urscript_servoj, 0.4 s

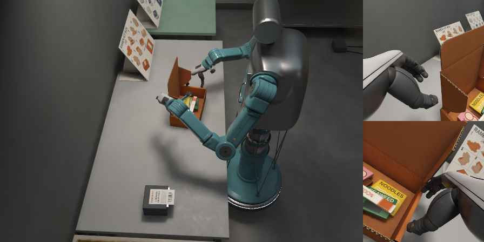R joints 16 31 -36 123 14 -77 51, 417 -132 97, 0 21 -98, 100 1 1, 71, tips 14 5 125, 23 93 125, 4 90 125. L joints 26 31 -4 112 65 -75 18, 488 181 253, -2 -59 -81, -95 26 -17, 43, tips 15 -16 125, 21 -74 126, 4 -74 125. Torso joints 367. Base. Camera 130 1323 1485, 16 -63 -76, -97 -23 -2
servoj([0.2783, 0.5431, -0.6293, 2.1547, 0.2403, -1.3379, 0.8877]) # right
rq_move(67) # right
set_thumb([0.014, 0.005, 0.125]) # right
set_index([0.023, 0.093, 0.125]) # right
set_middle([0.004, 0.090, 0.125]) # right
servoj([0.4474, 0.5332, -0.0741, 1.9596, 1.1303, -1.3118, 0.3074]) # left
rq_move(140) # left
set_thumb([0.015, -0.016, 0.125]) # left
set_index([0.021, -0.074, 0.126]) # left
set_middle([0.004, -0.074, 0.125]) # left
set_torso([0.367])
set_base([0.000, 0.000, 0.0000])

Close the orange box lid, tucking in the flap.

servoj([0.2937, 0.5311, -0.6411, 2.1057, 0.2766, -1.3644, 0.8741]) # right
rq_move(69) # right
set_thumb([0.015, 0.004, 0.125]) # right
set_index([0.021, 0.089, 0.126]) # right
set_middle([0.004, 0.089, 0.125]) # right
servoj([0.4273, 0.5603, -0.0623, 2.2227, 0.8720, -1.2930, 0.4133]) # left
rq_move(149) # left
set_thumb([0.015, -0.020, 0.125]) # left
set_middle([0.004, -0.074, 0.126]) # left
set_torso([0.366])
set_base([0.000, 0.000, 0.0001])
